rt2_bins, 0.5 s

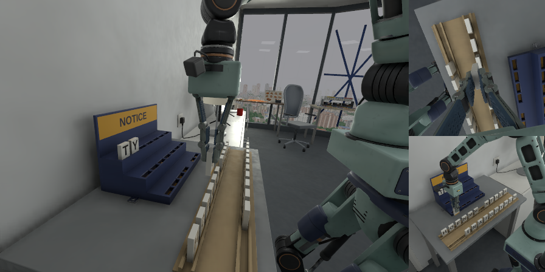R 447 176 170, -2 2 -100, 100 -2 -2, 11. Base. Camera 392 544 312, 18 -94 -28, -98 -21 6

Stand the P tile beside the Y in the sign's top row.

0 212 80 150 128 128 128 255 128 128 128
